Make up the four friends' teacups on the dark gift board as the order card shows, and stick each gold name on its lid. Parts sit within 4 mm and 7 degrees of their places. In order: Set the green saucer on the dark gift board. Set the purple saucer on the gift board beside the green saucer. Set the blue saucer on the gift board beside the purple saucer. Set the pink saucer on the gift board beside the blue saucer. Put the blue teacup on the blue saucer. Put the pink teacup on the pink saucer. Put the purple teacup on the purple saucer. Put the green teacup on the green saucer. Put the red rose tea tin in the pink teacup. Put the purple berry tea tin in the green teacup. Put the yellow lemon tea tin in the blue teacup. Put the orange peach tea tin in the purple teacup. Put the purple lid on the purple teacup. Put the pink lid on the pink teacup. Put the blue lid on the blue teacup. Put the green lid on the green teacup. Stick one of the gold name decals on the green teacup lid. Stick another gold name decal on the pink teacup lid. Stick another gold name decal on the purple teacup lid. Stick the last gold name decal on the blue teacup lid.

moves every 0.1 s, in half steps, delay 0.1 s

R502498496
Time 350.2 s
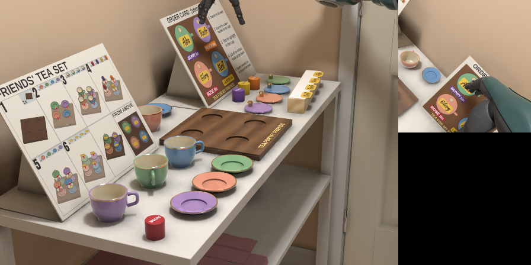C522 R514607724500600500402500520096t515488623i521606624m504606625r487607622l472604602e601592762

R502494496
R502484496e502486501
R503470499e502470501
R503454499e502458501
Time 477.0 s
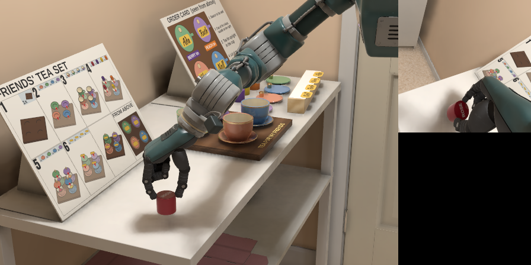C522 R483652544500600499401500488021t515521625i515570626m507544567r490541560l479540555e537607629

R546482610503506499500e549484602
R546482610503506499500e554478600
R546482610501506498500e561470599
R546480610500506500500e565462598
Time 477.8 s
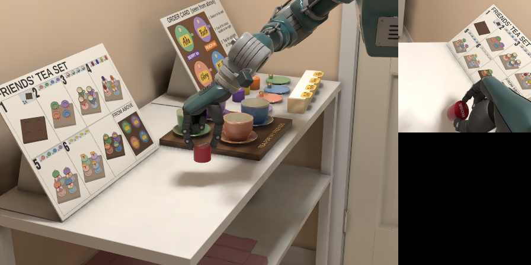C522 R501645589499600500400499497021t515521625i515570626m507544567r490541560l479540555e564593668

R546480610500506500500e593418573
R546480610502506501500
R546482610500506500500
R546484610501506498500
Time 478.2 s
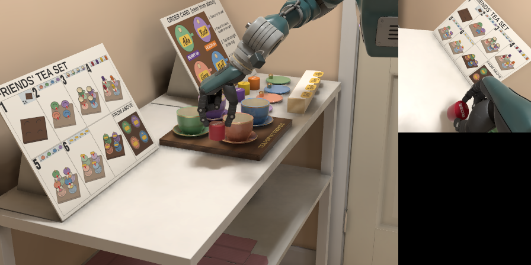C522 R510641612500600500400500501021t515521625i515570626m507544567r490541560l479540555e583576682

R543486606500506500500
R541490599502506501500
R534494581
R525498556501504498500
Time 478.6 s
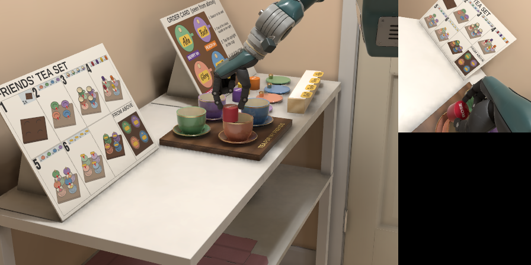C522 R518639633500600500400500505021t515521625i515570626m507544567r490541560l479540555e599557686

R512498529
R504500510
hold
hold
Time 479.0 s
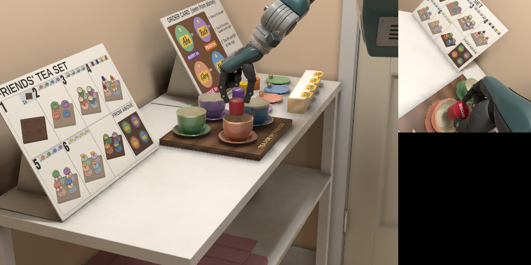C522 R520639639500600500400500507021t515521625i515570626m507544567r490541560l479540555e602554686

hold
R504506495
R504516495
R505532493
R506542492
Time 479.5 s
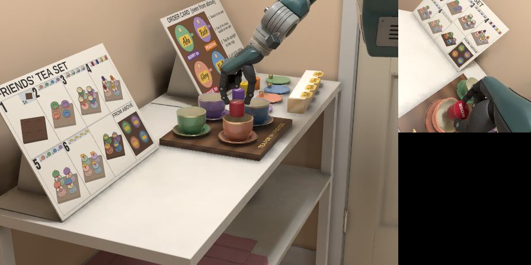C522 R520641639500600500400500507021t515521625i515570626m507544567r490541560l479540555e601555686

R506542492
R504534495
R503526497
R503518497t500505499i501495499
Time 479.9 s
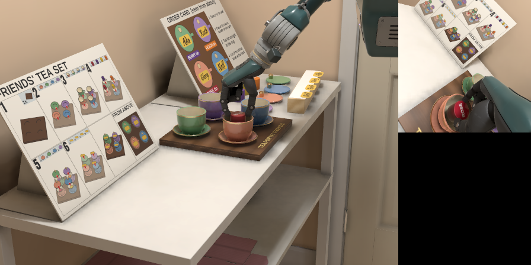C522 R521649638501600500400501507021t515521625i515570626m507544567r490541560l479540555e599560685

Rt500502500i500498500
Rt500499500i500501500
Rt500499500i500501500
Rt500498500i500502500
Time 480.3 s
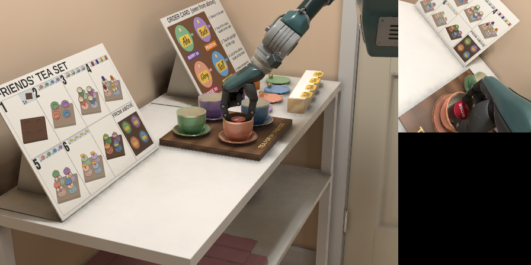C522 R521651638501600500400501507022t515520625i515572626m507544567r490541560l479540555e598561685

Rt500497500i500502500
Rt500495500i500504500
Rt500495500
Rt500494500i500504500
Ri500505500
Rt500493500i500506500
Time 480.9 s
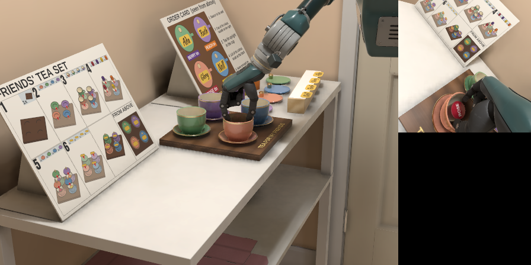C522 R521651638500600500400500507024t515519624i515573625m507544567r490541560l479540555e599560685

Rt500492500
Ri499507500
Rt500491500
Ri499508500
Rt500490501
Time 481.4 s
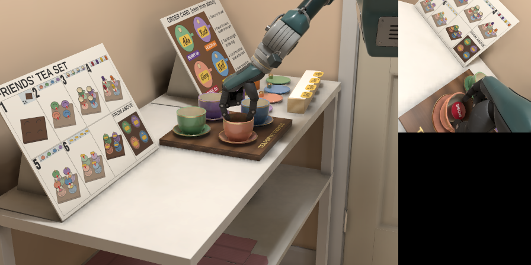C522 R521650638500600500400500507024t515519624i515573625m507544567r490541560l479540555e599560685

R501498498i499509501
Rt500489501i499510501
hold
Rt500499500i500502500m500500507r500499506l500499505
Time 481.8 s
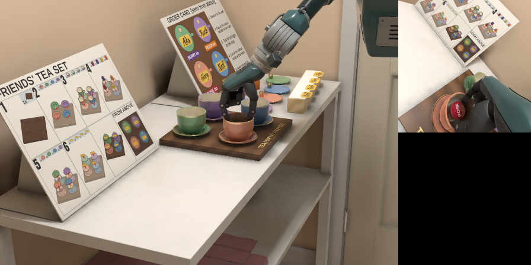C522 R521650638501600500400501507025t515519625i515573625m507544567r490541560l479540555e599560685

Rt500501500i500499500
Rt500506499i500495499m500500503r500500502l500499502
Rm500500497r500500498l500500498
R502498496t500505499i500495499r500500497
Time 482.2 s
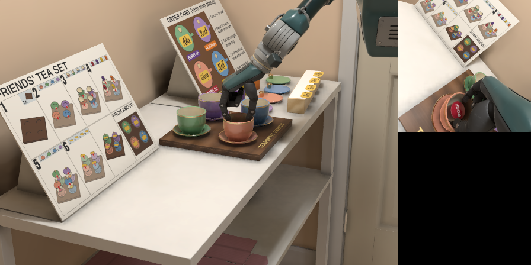C522 R521650638501600500400501507018t515523624i515569625m507543572r491540564l479539558e599560685

R503492497t500503500m500500497r500500497l501500497
R501488498t500499501i500502501m500500504r499500503l500500502
Rt500503500i500499500m500500503r499500502l500500502
Rt500499500i500502501r500500502
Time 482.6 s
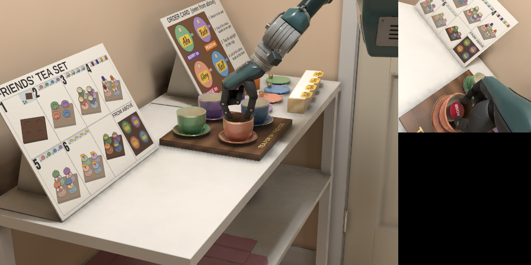C522 R521649638500600500400500507016t515525624i515568625m507543572r490540565l478539558e599560686

R503500499t500499500m499500502r500500502l500500501
hold
R501498498r500500501
R502498496
R502496496
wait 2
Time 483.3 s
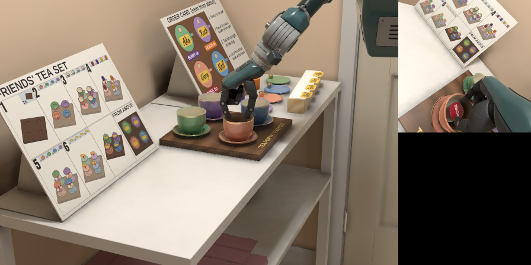C522 R521649638501600500400501507017t515524624i515570625m506543574r490540566l478539559e599559686

hold
R503492499
R503484499
R502472496
R502466496
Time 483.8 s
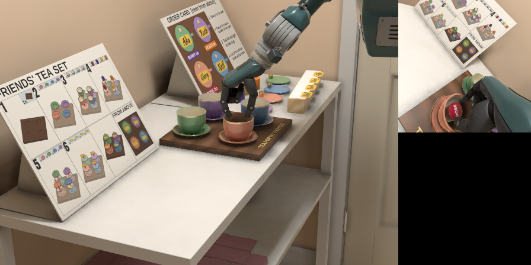C522 R521647638501600500400501507017t515524624i515570625m506543574r490540566l478539559e600558686

R501468498
R501476498
hold
hold
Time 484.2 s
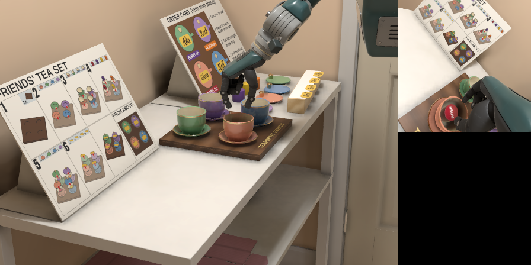C522 R521641638500600500400500507018t515524624i515570625m506543574r490540566l478539559e601555686

hold
B499497499
B495490495
B489479490
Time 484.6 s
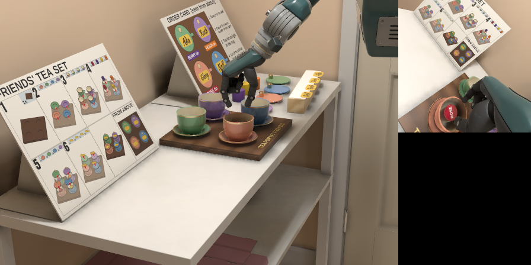C522 R522641639501600500400501507018t515524624i515570625m506543574r490540566l478539559e602555687

B483469486
R506498502499500502500 B480461483
B478457481
B478458481
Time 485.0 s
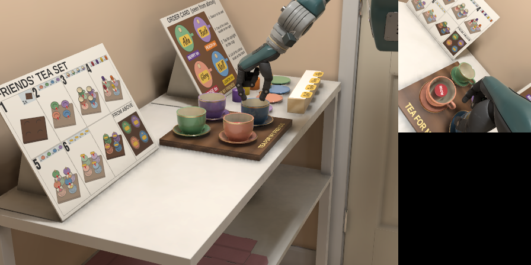C522 R536641656500600500401500512018t515524624i515570625m506543574r490540566l478539559e618554699

B480463483
B485471486
B490480491
B496491496
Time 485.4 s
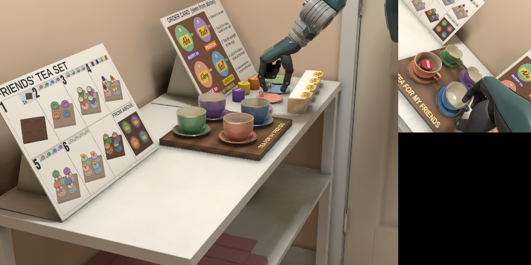C522 R549641670500600500401500516018t515524624i515570625m506543574r490540566l478539559e632555710

hold
hold
hold
hold
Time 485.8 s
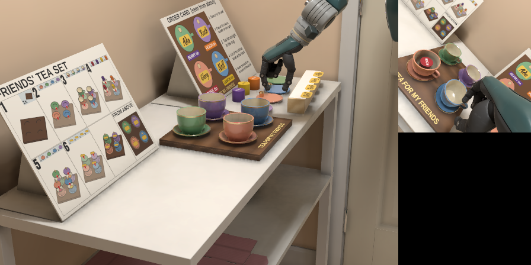C522 R548641669500600500401500515018t515524624i515570625m506543574r490540566l478539559e632555711

hold
hold
hold
hold
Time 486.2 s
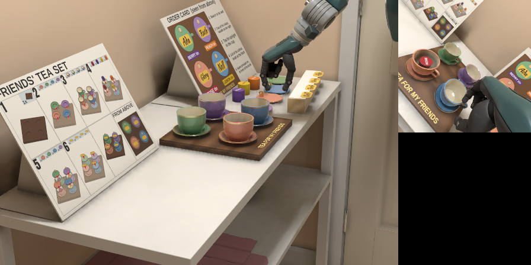C522 R549641670500600500401500516018t515524624i515570625m506543574r490540566l478539559e633555711

R497500507t500497500i500503500
R493502521500502500500t500492500i500508500
R485506546500506500500t500489500i500510500
R480510565500508500500t500492500
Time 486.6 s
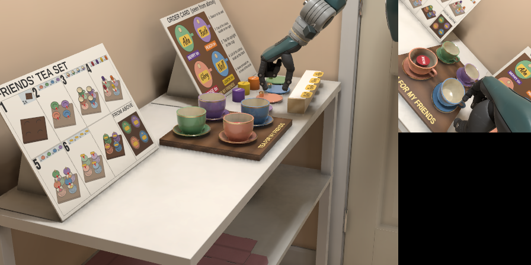C522 R547642675500600500401500517028t515517624i515577626m506543574r490540566l478539559e633554711

R471512585500508500500
R467514595500510500500
R465516600502510501500
R465516600502510501500
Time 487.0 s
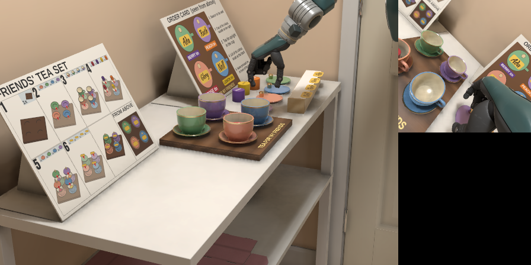C522 R541645693500600499403501523034t515513624i515580625m506543574r490540566l478539559e632555711

R467514601502510501500
R467514601500512500500
R467516601500512500500
R466514598502510501500
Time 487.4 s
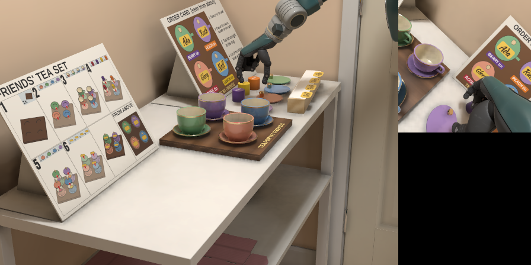C522 R533649714501600499405501531034t515513624i515580625m506543574r490540566l478539559e629559711

R470514589502510501500
R474510578502508501500
R482508555502506501500
R490504535502504501500
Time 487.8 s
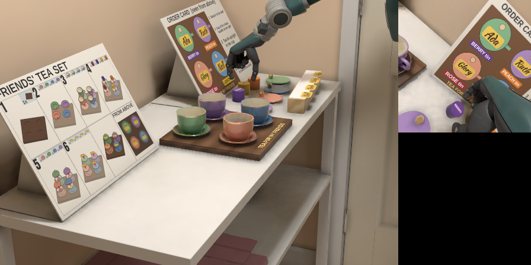C522 R528651731500600500407500536034t515513624i515580625m506543574r490540566l478539559e623564711

hold
R501498503
hold
hold
hold
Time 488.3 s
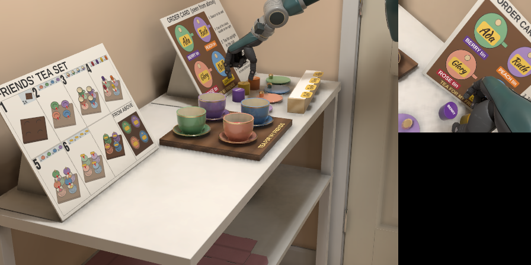C522 R527651733500600500407500537034t515513624i515580625m506543574r490540566l478539559e623565711

hold
hold
R500498494
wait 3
R500508494
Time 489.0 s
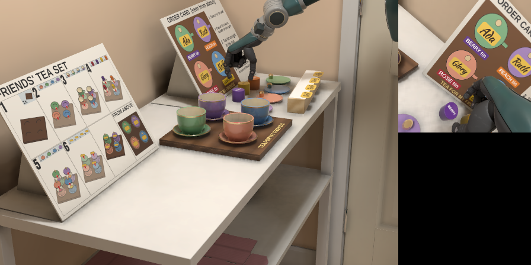C522 R527651732500600500407500537034t515513624i515580625m506543574r490540566l478539559e623565711

R499520491
R498536488
R498540488
R499536491
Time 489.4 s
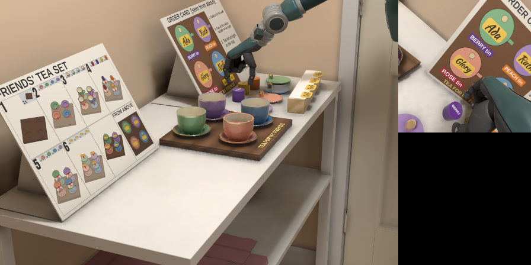C522 R526659731500600500407500537034t515513624i515580625m506543574r490540566l478539559e620568710

R502524494
R501510498
R502502496
hold
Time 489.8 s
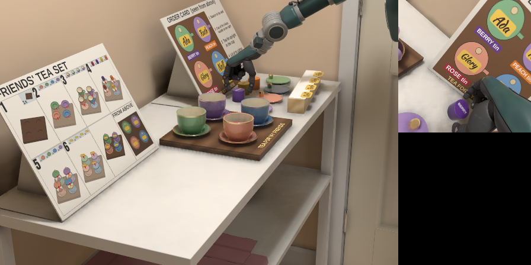C522 R526661731500600500407500537034t515513624i515580625m506543574r490540566l478539559e619570710

R502498496t500504500i500497500
Rt500510500i500492500
Rt500513500i500488500
Rt500511500i500488500
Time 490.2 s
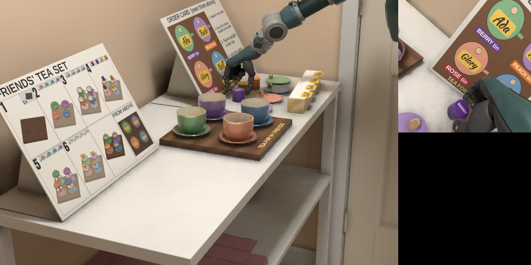C522 R526661731500600500407500537022t515521624i515573626m506543574r490540566l478539559e619570710

Rt500500499i500498500
Rt500502499i500496499m500500498r500501498l501500499
Rm501500497r500500497l501500497
Rt501507499i501493498m501500497r500500497
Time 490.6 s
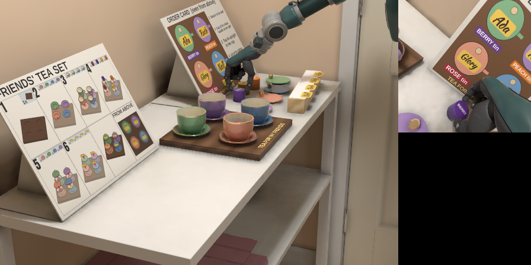C522 R526661731500600500407500537021t515521624i515571626m506543572r490540564l479539557e619570710

Rm500500497r500500497l500500497
Rm500500497l500501498
Ri500495499r500501498
Rm500501498r500501498l500501499
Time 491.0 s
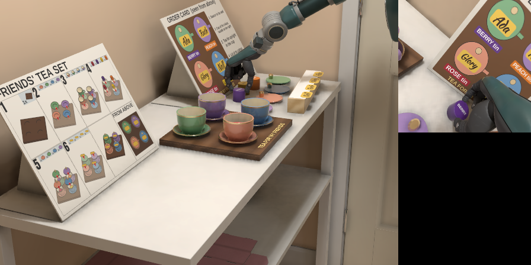C522 R526661731500600500407500537021t515521624i515571625m506543569r490540561l479540555e619570710

R502492496
R500480494
R493464480
R483450456500498500500
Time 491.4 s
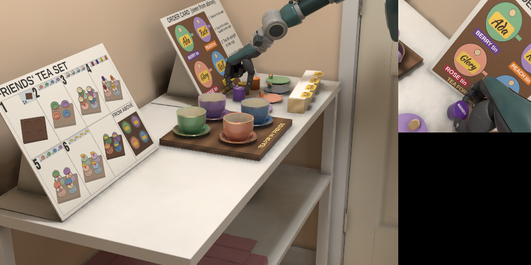C522 R526658730500600500407500537021t515522624i515571625m506544568r490541560l478541554e620569710

R473446430500496500500e498484504
R464446414500494500500
R460450403500494500500
R459452401500494500500
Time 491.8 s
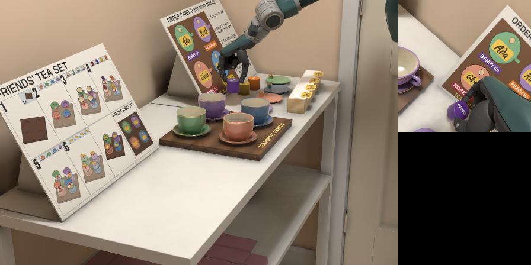C522 R518646712500600500406500533021t515522624i515571625m506544568r490541560l478541554e619567711

R460456399500494500500
R459460396500492500500
R457470395500492500500
R456480393500494500500
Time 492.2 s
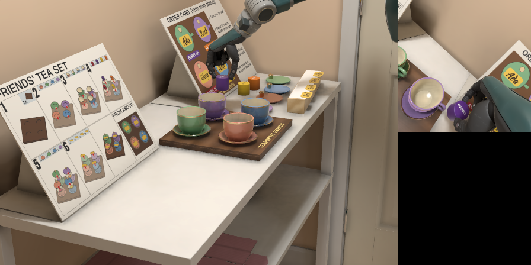C522 R511640694500600500404500529021t515522624i515571625m506544568r490541560l478541554e612571709

R456490393498494499500e440534484
R456496391498494499500e435534480
R456498393500494500500t500506499
R456502391500492500500
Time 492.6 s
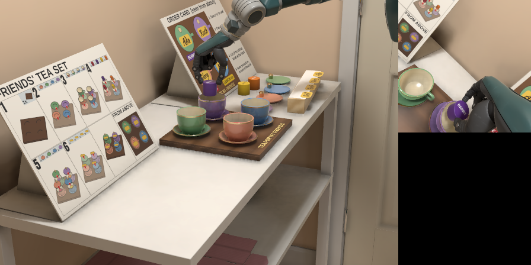C522 R501639673501600500403501525021t515522624i515571625m506544568r490541560l478541554e599579705

R459500396
R462500404499494502500
R469498422
R479500446502496501500
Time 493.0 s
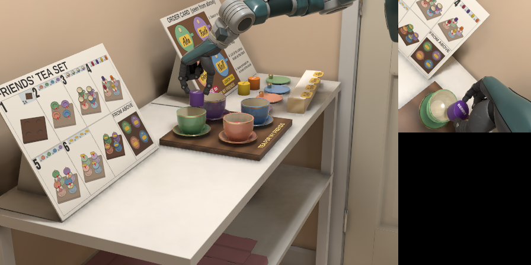C522 R493639653500600500402500521021t515522624i515571625m506544568r490541560l478541554e586586698

R491500470
R496500488500498500500
hold
hold
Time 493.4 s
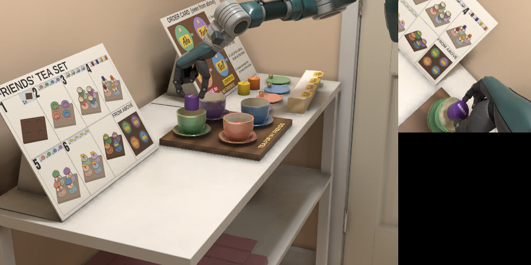C522 R492639651500600500402500520021t515522624i515571625m506544568r490541560l478541554e583588696

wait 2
Rt499506499
hold
R503500499
hold
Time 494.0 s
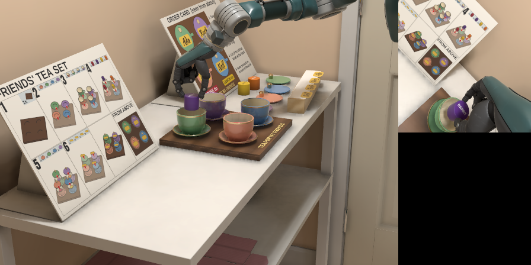C522 R492639651500600500402500520021t514522624i515571625m506544568r490541560l478541554e584588696

hold
hold
R501512498e500498500
R501528498e499504497
R500542500
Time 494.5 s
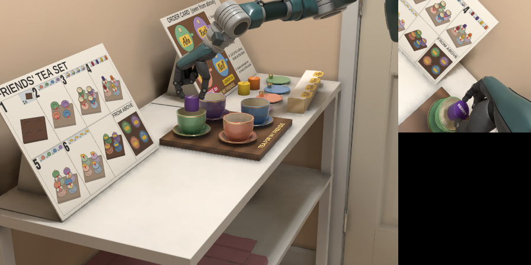C522 R492641651500600500402500520021t514522624i515571625m506544568r490541560l478541554e584588696

R500546500
R500540500
R501530498t501505500i501496500
Rt500502500i500499500
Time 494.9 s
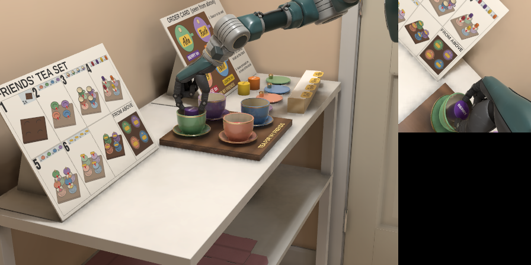C522 R491650651500600500402500520021t514522624i515571625m506544568r490541560l478541554e584591694

Rt500499500i500501500
R501498498t500498500
Ri500501500
Rt500498500m500500501r500500501l500500501
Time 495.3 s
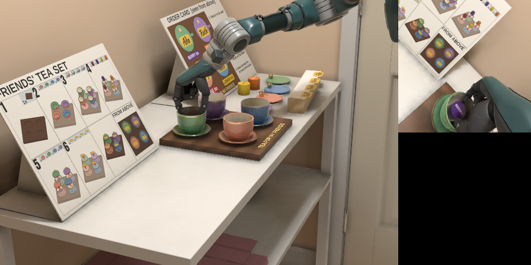C522 R491650651500600500402500520023t514520624i515572625m506544568r490541560l478541554e584591694

hold
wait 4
R502496496t500498500
hold
R501496498
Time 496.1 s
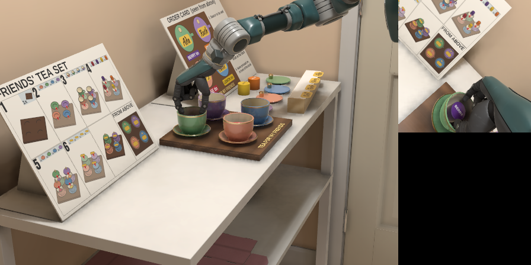C522 R491650651500600500402500520025t514519624i515573625m506544568r490541561l478541555e584591694

hold
Rt501501500i500499500m500499506r500499505l501498504
Rt501505499i500495499m500499504r500499504l501499503
R503494499m500500501r500500501l501500501
R502488496t501504500m500500497r500501498l500501498
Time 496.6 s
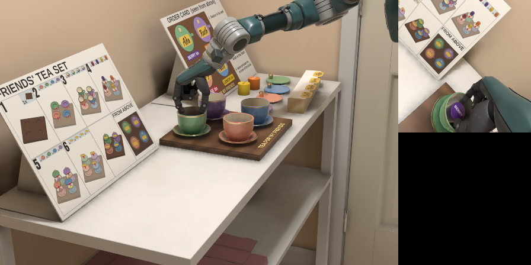C522 R491649651500600500402500520018t515523623i515569625m506543572r490540564l479540558e584591694

R502488496t500499501i500501501m500500502r500500502l500500502
R502492496t500499501i500500501r500500502l500499502
Rt500503500i500496500m500500501r499500500l500499500
Rt500502500i500498500m500501501r500500501l500500501
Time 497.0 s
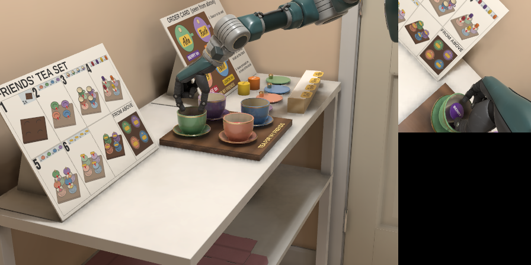C522 R491648651500600500402500520018t515523624i515569625m506543573r490540565l479539559e584591695

Rt500501500i500501500r500500501
Rt500497500i500505500
Rt500492500i500509500
Rt500487500i500513500
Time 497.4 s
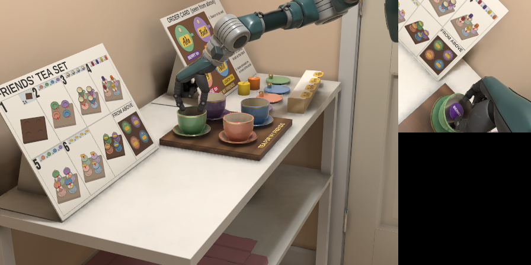C522 R491648651500600500402500520022t515521624i515573625m507544574r490540566l479539560e584591695

Rt500484500i500516500
Rt500482500i500517500
Rt500476499i500523499
R501500498t500480498i500520498
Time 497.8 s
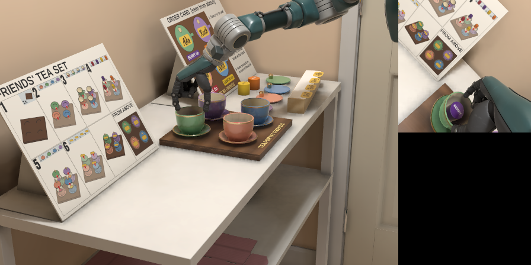C522 R491648651500600500402500520053t515501625i515594626m507544574r490540566l479539560e584590695

Rt500493500i500506500
Rt500501501i500498501
Rt500504501
hold
